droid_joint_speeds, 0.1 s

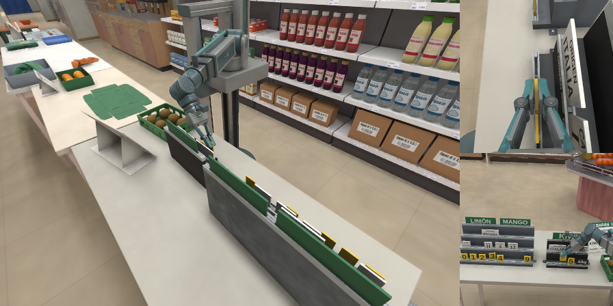R joints 62 85 35 35 38 -68 109, 448 -467 104, 66 0 -76, -1 -100 0, 4. Torso joints 649. Camera 993 -832 594, -59 50 -64, 67 75 -3

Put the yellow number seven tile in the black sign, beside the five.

[0.00, 0.00, 0.000, 0.000, 0.00, 0.00, 0.00, 1.00, 0.000]
